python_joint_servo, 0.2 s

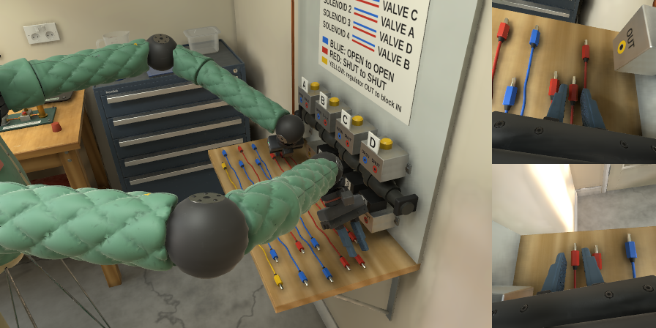R joints 92 32 -112 81 -117 93 -47, 934 -313 39, 15 -62 -77, -98 -18 -4, 26. L joints 92 22 -114 75 69 -96 139, 936 206 24, 10 64 -76, 99 -13 3, 22. Torso joints 648. Base. Camera 519 -927 757, 20 82 -54, 96 -29 -7
right.servo_j([1.610, 0.564, -1.962, 1.416, -2.048, 1.630, -0.819])
right.gripper.move(0.026)
left.servo_j([1.603, 0.386, -1.993, 1.317, 1.200, -1.675, 2.432])
left.gripper.move(0.022)
torso.move(0.648)
base.move(0.000, 0.000, 0.000)

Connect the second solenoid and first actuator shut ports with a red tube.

right.servo_j([1.598, 0.553, -1.962, 1.394, -2.048, 1.625, -0.817])
left.servo_j([1.596, 0.383, -1.993, 1.310, 1.196, -1.671, 2.431])
